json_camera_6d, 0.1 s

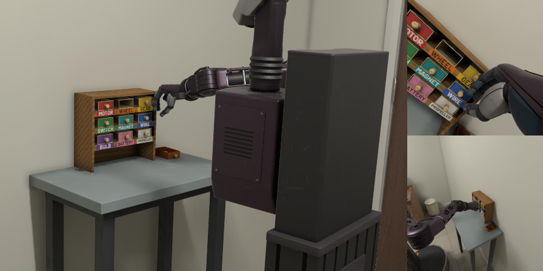R -128 -74 1725, -42 75 51, -61 -65 46, 13, tips 13 27 104, 20 52 105, 5 52 106, -8 34 56, -18 33 50. Base. Camera 1297, 5 -98 -20
{"arm": {"position": [-0.128, -0.074, 1.725], "rotation": [-0.677, 0.122, -0.726, -0.606, -0.651, 0.457], "gripper": 0.013, "thumb": [0.013, 0.027, 0.104], "index": [0.020, 0.052, 0.105], "middle": [0.005, 0.052, 0.106], "ring": [-0.008, 0.034, 0.056], "little": [-0.018, 0.033, 0.050]}, "base": [0.000, 0.000, 0.000]}

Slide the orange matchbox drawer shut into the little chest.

{"arm": {"position": [-0.110, -0.031, 1.748], "rotation": [-0.664, 0.127, -0.737, -0.663, -0.555, 0.502], "gripper": 0.013, "thumb": [0.013, 0.027, 0.104], "index": [0.020, 0.051, 0.105], "middle": [0.005, 0.051, 0.106], "ring": [-0.008, 0.034, 0.055], "little": [-0.018, 0.033, 0.050]}, "base": [0.000, 0.000, 0.000]}
